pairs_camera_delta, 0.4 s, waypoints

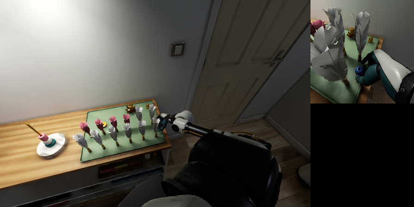R 18 150 852, -50 72 48, -35 -67 66, 28, tips 15 17 124, 15 76 125, 6 44 74, -10 40 66, -21 39 60. Base. Head -46 46. Camera 1551, 0 -70 -72

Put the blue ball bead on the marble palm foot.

position x=-4 y=+10 z=+7 rotation rx=+0.6 ry=-0.3 rz=-0.3 grip=+1 thumb thumb_x=+0 thumb_y=+0 thumb_z=+0 index index_x=+0 index_y=+0 index_z=+0 middle middle_x=+0 middle_y=+0 middle_z=+0 ring ring_x=+0 ring_y=+0 ring_z=+0 little little_x=+0 little_y=+0 little_z=+0 | base forward=+0 left=+0 turn_left=+0.0 | head pan=+0.1 tilt=+0.0
